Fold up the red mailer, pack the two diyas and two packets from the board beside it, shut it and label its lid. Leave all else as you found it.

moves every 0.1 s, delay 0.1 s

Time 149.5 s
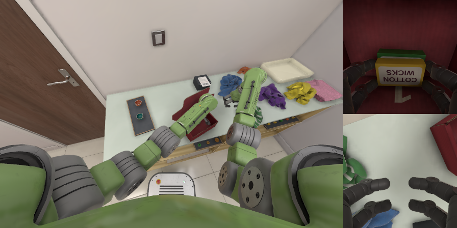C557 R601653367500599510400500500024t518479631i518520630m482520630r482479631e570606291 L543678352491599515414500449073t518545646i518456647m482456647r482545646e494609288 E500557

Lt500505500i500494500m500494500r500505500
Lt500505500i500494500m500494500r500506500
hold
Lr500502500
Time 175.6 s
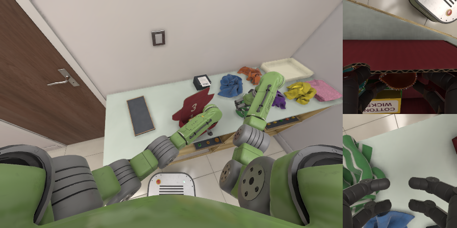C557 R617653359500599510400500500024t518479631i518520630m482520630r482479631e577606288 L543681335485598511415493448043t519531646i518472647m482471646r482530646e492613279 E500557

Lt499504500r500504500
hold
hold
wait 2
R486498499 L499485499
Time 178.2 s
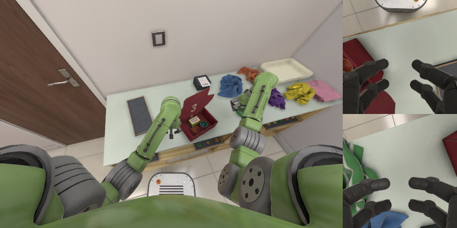C557 R611653359500599510400500500024t518479631i518520630m482520630r482479631e574608287 L500653322500599510400500500035t518526647i518474647m482475647r482526647e458617256 E500557

hold
hold
hold
B500498501
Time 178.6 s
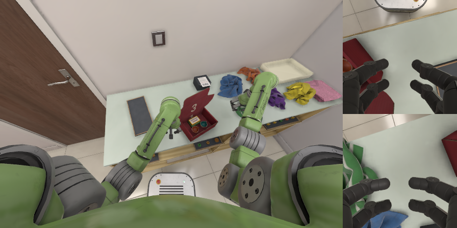C557 R611653359500599510400500500024t518479631i518520630m482520630r482479631e574608287 L500653322500599510400500500035t518526647i518474647m482475647r482526647e458617256 E500557

B498493504
B497486509
B495479514
B494472519
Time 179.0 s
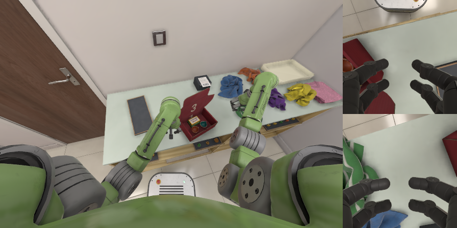C557 R611653359500599510400500500024t518479631i518520630m482520630r482479631e574608287 L501653322501599510400501500035t518526647i518474647m482475647r482526647e459617256 E500557

B492465523
B491459527
B490453531
B489448535
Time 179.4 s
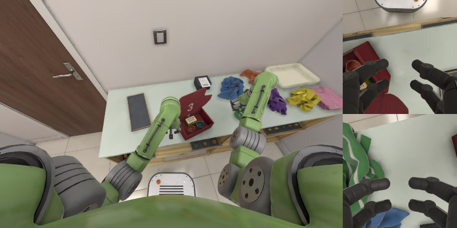C557 R611653359500599510400500500024t518479631i518520630m482520630r482479631e573608287 L500653322500599510400500500035t518526647i518474647m482475647r482526647e457617257 E500557

B489444538
B488441540
B488438541
B487436543
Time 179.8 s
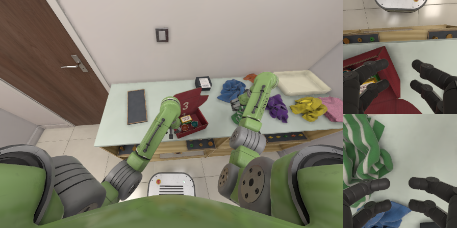C557 R611653359500599510400500500024t518479631i518520630m482520630r482479631e572608287 L500653322500599510400500500035t518526647i518474647m482475647r482526647e456617257 E500557

B487435544
B487435544
B487435543
R499499499 B487437541
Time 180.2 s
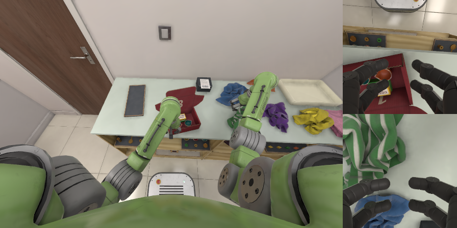C557 R611653359500599510400500500024t518479631i518520630m482520630r482479631e571608287 L500653322500599511400500500035t518526647i518474647m482475647r482526647e456617258 E500557

B488440540
B489444538
B490447536
B490452532
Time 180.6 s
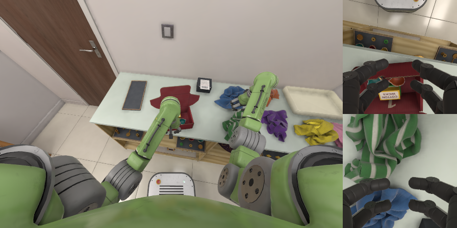C557 R610653359500599510400500500024t518479631i518520630m482520630r482479631e571608287 L500653322500599511400500500035t518526647i518474647m482475647r482526647e455617257 E500557

B491458528
B492464524
B493471520
B495477515
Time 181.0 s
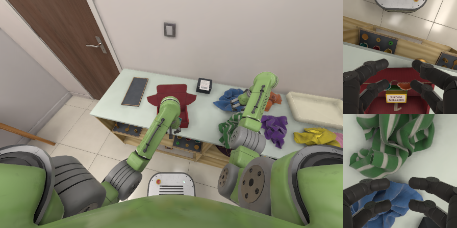C557 R610653359500599510400500500024t518479631i518520630m482520630r482479631e571608287 L499653322500599511400500500035t518526647i518474647m482475647r482526647e456617257 E500557

B496485510
B498492505
hold
hold
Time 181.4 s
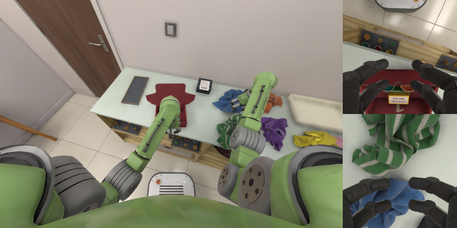C557 R610653359500599510400500500024t518479631i518520630m482520630r482479631e572608287 L499653322500599510400500500035t518526647i518474647m482475647r482526647e457617256 E500557

hold
hold
hold
R480496502501487501500t500496500i500504501m500504501r500497500 L482495513501511499500
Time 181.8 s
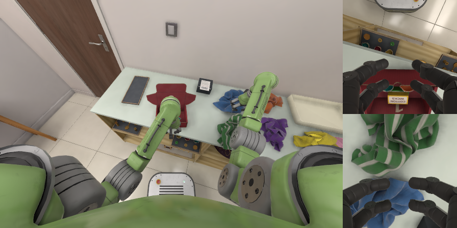C557 R611653359500599510400500500024t518479631i518520630m482520630r482479631e574608287 L500653322500599510400500500035t518526647i518474647m482475647r482526647e459617256 E500557

R458493505502473502500t500495500i500506501m500505501r500495500 L462491528502522498500
R445491507503467503500m500505500 L451490535502527498500
R444490506503467503500i500503500 L450490535502528498500
R446491506502466503500 L452489535502528498500e494497524
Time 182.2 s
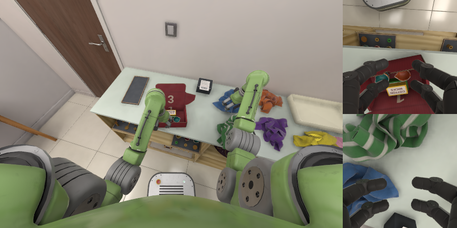C557 R594650362493599512406498465034t518475631i518525631m482525631r482475631e569608286 L486650333506599511404503529035t518526647i518474647m482475647r482525647e457618259 E500557

R448492506502466503500e492499503 L453489535503528498500e492490526
R448492507502466504500e493501504 L454489535503527498500e489486528
R448492507503467504500e493502506 L453489536503527498500e487485532
R450491508502468503500e493502506 L453489536503528499500e485483536
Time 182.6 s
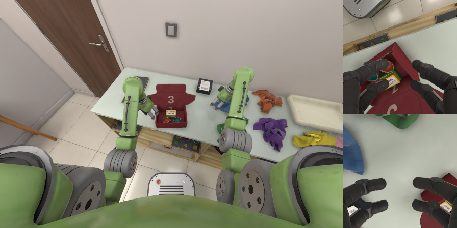C557 R572648364484598510433496425035t518474631i518526631m482526630r482474631e563609287 L467647348515598510423505564035t518526647i518474647m482475647r482525647e453616269 E500557

R454491511502468503500 L454490535503528499500e483482538
R462492517502469503500 L459490535503527498500e482480539
R470493522502471503500e494482527 L467490535503527498500e489489524
R476493526502473503500 L484490533503527498500
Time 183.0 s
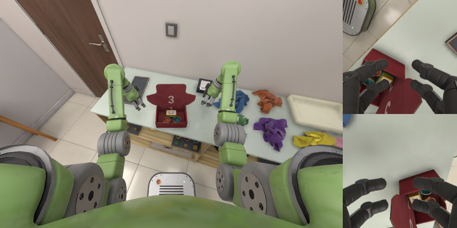C557 R555645370477597504473497404035t518474631i518526631m482526630r482474631e559608293 L449643363521598506454504589035t518526647i518474647m482475647r482525647e447608285 E500557

R481493525502476502500 L501491531502527498500
R489495516502485502500 L514492531503528499500e501481538
R496497505502494501500 L520494528503526499500e505482533
L515495516502516499500
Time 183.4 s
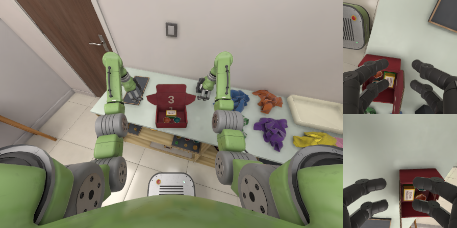C557 R548643378474597498501499400035t518474631i518526631m482526630r482474631e557600304 L450640376525597500492502600035t518526647i518474647m482475647r482525647e444600299 E500557

L508496504
L503498498501501500500
hold
hold
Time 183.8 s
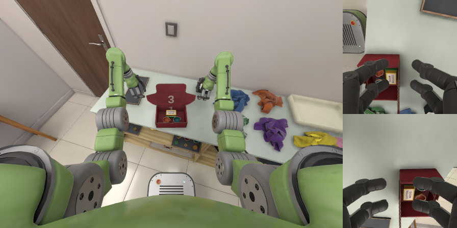C557 R548642378474597499501500400035t518474631i518526631m482526630r482474631e556601304 L452638379526597499502501600035t518526647i518474647m482475647r482525647e444596305 E500557

hold
R501501500 L501500500
R501501500 L502500500
R501500499
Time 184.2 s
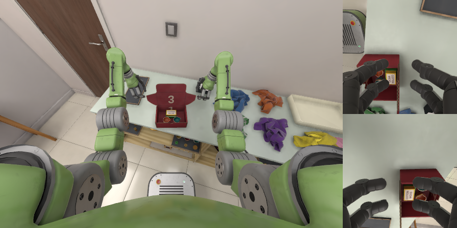C557 R548643379474597499501500400035t518474631i518526631m482526630r482474631e557601304 L453639379526597499502501600035t518526647i518474647m482475647r482525647e445596305 E500557

hold
L500499498
hold
R496502499t500502500i500499500m500499500r500501500 L504502499t500498499i500504499m500503499r500498499
R488507498500502500500t500505499i500495498m500496499r500505498 L513506499t500494498i500509497m500509498r500492498
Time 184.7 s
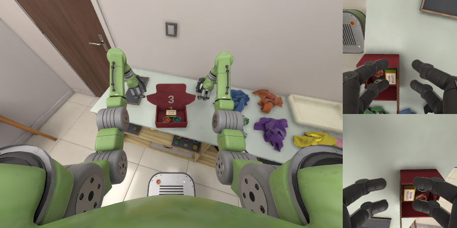C557 R548643379474597499501500400035t518474631i518526631m482526630r482474631e557601304 L453639379526597499502501600035t518526647i518474647m482475647r482525647e445597305 E500557

R483510498t500506500i500495500m500496500r500505500 L519509498t500495500i500505500m500505500r500495500
R484508498500502500500i500495500m500495500r500505500 L518508498i500504501m500504501
R487504499i500496501m500496501r500504501 L514505499t500497501i500503501m500503501r500497501
R490502498t500501500i500495500m500495500r500505500 L510502499t500496500i500505500m500505500r500496500
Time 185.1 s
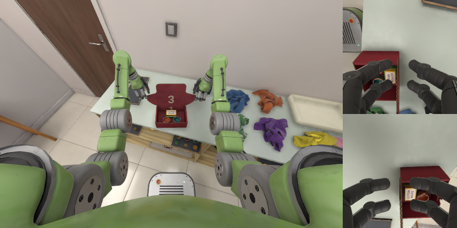C557 R543646379474597500499499400025t518480630i518521630m482522630r482479631e554603303 L459642379526597499501501600024t518521646i518480647m482481647r482520646e448599304 E500557

R492501498t500502500i500495500m500495500r500505500 L508501499t500495500i500506500m500506500r500495500
R492500499t500503500i500495500m500495500r500505500 L508500498t500495500i500505500m500506500r500495500
R492500499t500503500i500495500m500495500r500505500 L508500498t500495500i500505500m500505500r500495500
R492501499t500504500i500495500m500495500r500505500 L508500499t500495500i500506500m500506500r500495500
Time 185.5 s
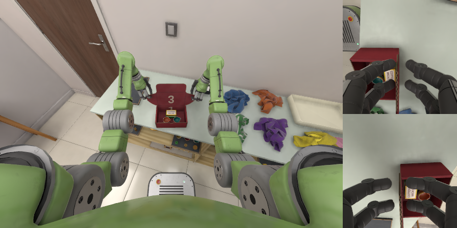C557 R539647379474597500499500400017t518482631i518516631m482516631r482484631e552604303 L463643379526597499501501600013t518515647i518486647m482486647r482516647e449600304 E500557

R492501498t500504500i500495500m500495500r500505500 L508501499t500495500i500506500m500506500r500495500
R493501499t500504500i500495500m500495500r500505500 L508501499t500495500i500506500m500506500r500495500
R494500499t500504500i500495500m500495500r500505500 L506500498t500495500i500505499m500505499r500495500
Rt500504500i500495500m500495500r500505500 Lt500500499i500501499m500501499r500495500
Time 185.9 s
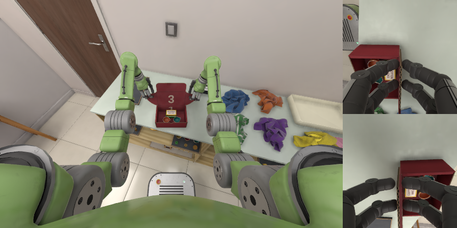C557 R536648379474597500499499400007t518487631i518510631m482510631r482490631e551604303 L466643379526597499502501600001t518509647i518492647m482492647r482510647e451600304 E500557

R498499496500505500500t500504500i500499500m500495500r500501500 L502500496501495500500t500496498i500508496m500508496r500494497
R499499492501515500500t500505500i500501500m500500499r500500499 L502500491502485500500t500491495i500515492m500515492r500487493
R498499489502523500500t500501499i500497498m500497498r500504498 L503500487502476500500t500486493i500521489m500522489r500481489
R497499487502527500500t500503497i500491495m500492495r500509495 L504499486501473500500i500519490
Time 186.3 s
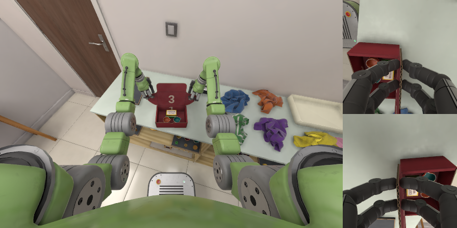C557 R535648377474597502490500401001t518491631i518508631m482508631r482492631e551606300 L467644378525597502492500600000t519509646i518494646m482494646r482508646e451602301 E500557

R496499489500528500500t500506495i500486492m500487492r500513492 L505498488500472500500i500518491m500520490r500482491
R495499493498528500500t500507495m500486492r500513492 L506498492498472500500
R494499496496528500500i500489494m500487492 L506499495496472500500
R493498497495528500500 L507499496495471500500
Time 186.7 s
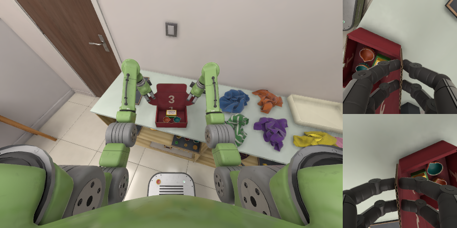C557 R534648375478597512453500412000t518491630i518505630m482507631r482493631e549610293 L468643374522597512455499589000t519508646i518495646m482494646r482508646e452606293 E500557

R492498495496528500500 L508498495497471500500
R492498493499528499500 L508498493499472500500
R491499491502528499500 L509499490501472500500
R491500490504527499500 L510499488503472500500
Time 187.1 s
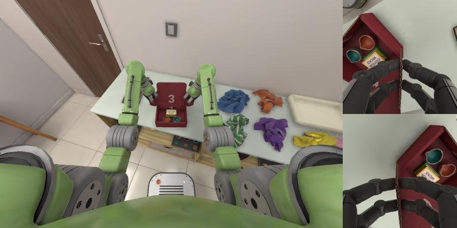C557 R531647372484597515422497437000t518491630i518505630m482507631r482493631e547609289 L470643372516598515424503565000t519508646i518495646m482494646r482508646e455605289 E500557

R491500490505526500500 L510500488505473500500
R491501491506525500500 L509501490506475500500
R491501492506524501500 L509501491506476499500
R492502492506523501500 L509501491506477499500
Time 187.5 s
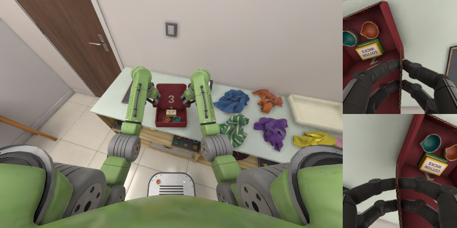C557 R528648370492596526405500470000t518491630i518505630m482507631r482493631e544613281 L474644369508596526405500532000t519508646i518495646m482494646r482508646e457609281 E500557

R493502492507521501500e497504491 L509502491507479498500e504513483
R494503492508518502500 L508503491509482498500
R494504491510515502500 L506504490509485498500
R495505490511512502500 L505505489510487498500
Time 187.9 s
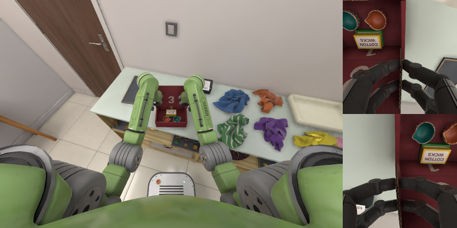C557 R526648367499593536400500499000t518491630i518505630m482507631r482493631e543616274 L477644366501593536400500503000t519508646i518495646m482494646r482508646e459613273 E500557

R496506490512509502500 L504506489512490498500
R497508489513506501500 L503508488514494499500
R498510489515503500500 L502510486515497499500
R499512488517501500500 L501512486517499500500r500481490
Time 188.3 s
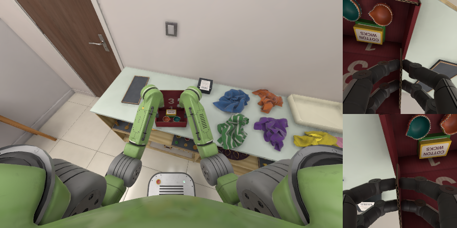C557 R524650364503586551401496513000t518491630i518505630m482507631r482493631e544622263 L478647362497586551401503488000t519508646i518495646m482495646r482508646e457619262 E500557

R500513488518500500500 L500514486518500500500
R501514489518500500500 L500514487518501500500
R501515490517499499500 L500515488518501501500
R501515490517499498500 L500516489518501501500
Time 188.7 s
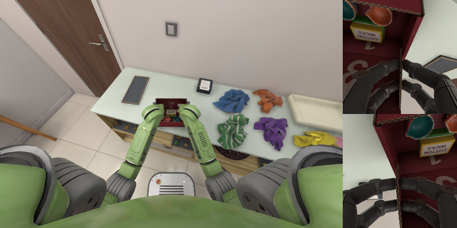C557 R524654361504571570401493513000t518491630i518505630m482507631r482493631e549629247 L479651358497572570401507489000t519508646i518495646m482495646r482508646e452627246 E500557

R501515491518499498500 L499516490518501501500
R501516492518498499500 L499516491517501501500
R502516493517498499500 L499516492517502502500
R502516494516498498500 L499516493517502502500
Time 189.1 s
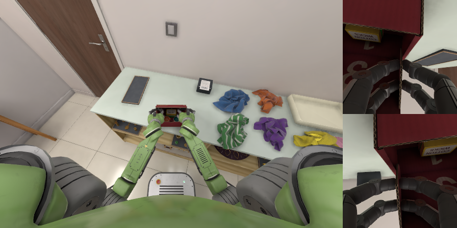C557 R524659358504552585401492509000t518491630i518505630m482507631r482493631e555633235 L478657354497553585401508492000t519508646i518495646m482494646r482508646e445631233 E500557

R501513495513499498500 L500513494514502501500
R500508497507499499500 L501507496508501500500i500517492m500519490r500481490
hold
hold
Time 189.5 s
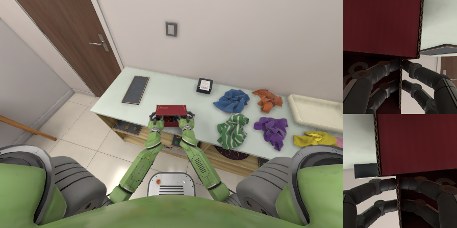C557 R525663356502536593400493505000t518491630i518505630m482507631r482492631e558635229 L478662352498536593400507495000t519508646i518495646m482495646r482508646e441633227 E500557

hold
R500501498501500500500t500504498i500494497m500493496r500508496
R500501497t500501500i500499500m500499500r500501500
R500500494501500499500t500499500i500501500m500501500r500499500
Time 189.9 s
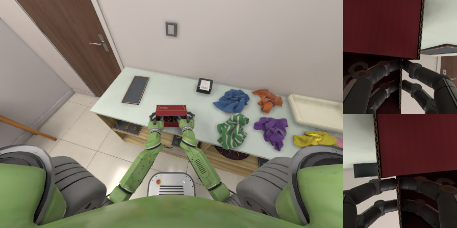C557 R525663356502535594400492505000t518491630i518505630m482507631r482492631e558635229 L478662352498536593400507495000t519508646i518494646m482495646r482508646e441633227 E500557

R501497491500500499500t500498500i500502500m500502500r500498500
R501492485498499498500t500498499i500502499m500502499r500498499 L500499500
R501485478496498497500t500498499i500503499m500503499r500498499
R501479470493497497500t500493500i500510500m500509500r500492499
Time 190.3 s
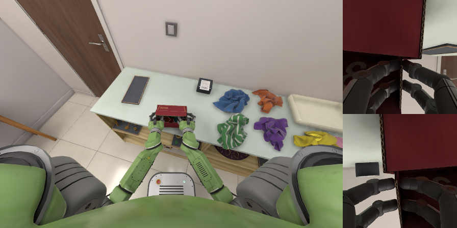C557 R525662351502537593400495504004t518488631i518507630m482509631r482490631e560634226 L478662352498536593400507495000t519508646i518495646m482495646r482508646e441633227 E500557

R501474464491497497500t501487500i500515501m500513500r500487500
R500471462490496494500t501490500i500514501m500512500r500488500e520487485 Le500499500
R497472464490495491500i500509500m500508500e519496493 Le500498500
R493477473493491484500t500499501
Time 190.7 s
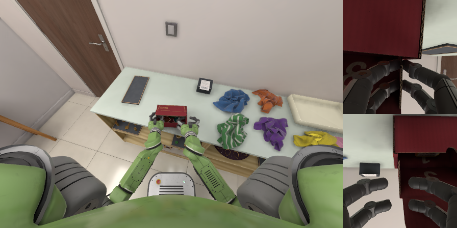C557 R525651336500548588400502499029t519476631i518521631m482521631r482478631e567628219 L478662352498536593400507496000t519508646i518495646m482494646r482508646e441633228 E500557

R488482483496486477500t499500500
R485486491498483472500
R483487495499482470500
R483489497500482469500t501500500
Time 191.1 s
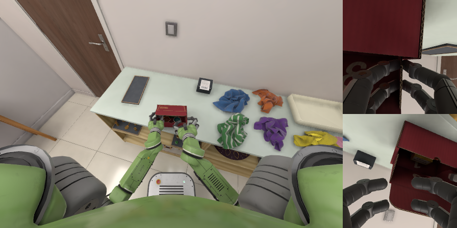C557 R520644330500553585408534479032t518476631i518524631m482524631r482476631e572626221 L478662352498536593400507495000t519508646i518495646m482494646r482508646e441632227 E500557

R484490499501481469500t501500500
R484491502502482469500
R485492505503482469500
R485493506503482469500 Lr500480489
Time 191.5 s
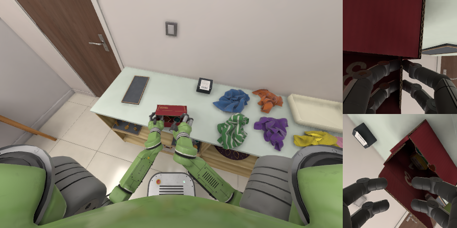C557 R513640330501551586440569460032t519476631i518524631m482524631r482476631e570627228 L478662352498536593400507495000t519508646i518495646m482494646r482508646e441632227 E500557

R485493506502482469500
R485494505502482469500
R486494505503483472500
R491496504502489482500
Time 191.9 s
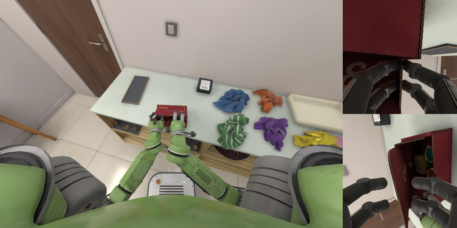C557 R507637332501548588487587453032t519476631i518524631m482524631r482476631e566628233 L478662352498536593400507495000t519508646i518495646m482494646r482508646e441632227 E500557

hold
R499500500500499499500
R500500499
hold
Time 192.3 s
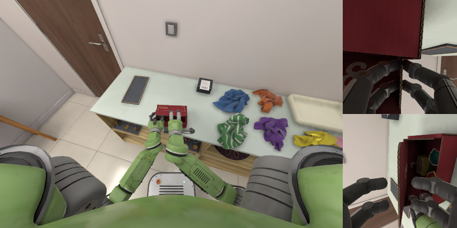C557 R506636333500547588500588453032t519476631i518524631m482524631r482476631e565628234 L478662352498536593400507495000t519508646i518495646m482494646r482508646e441632227 E500557

R500500500t500503500i500497500m500497500r500503500
R499504506t500502499i500497499m500497499r500503499
R497507511t500504498i500494497m500493497r500506497
R497508512500501500500t500503500i500496500m500496500r500504500
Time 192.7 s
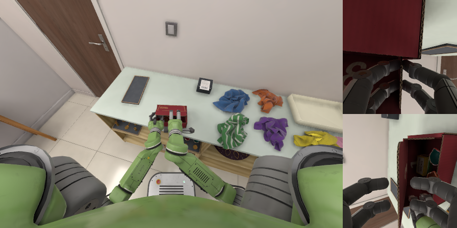C557 R505637335500547588500588453027t519478630i518522630m482521630r482478630e565628234 L478662352498536593400507495000t519508646i518495646m482494646r482508646e441632227 E500557

R499506510501502500500t500503501i500496501m500496501r500504501
R500505507501503500500i500497502m500497502r500503502
R500504506501503500500t500503501i500496501m500496501r500504501
R500504506501503500500t500504500i500495500m500495500r500505500
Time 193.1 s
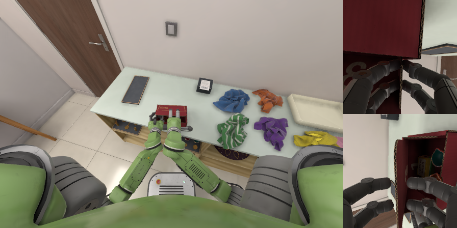C557 R505640339503546589498589454020t519481631i518517631m482517631r482483631e561629236 L478662352498536593400507495000t519508646i518495646m482494646r482508646e441632227 E500557

R500504505500503500500t500504500i500495500m500495500r500505500
R500502503500502500500t500504500i500495500m500495500r500505500
Rt500504500i500495500m500495500r500505500
R501500500t500504500i500495500m500495500r500501500
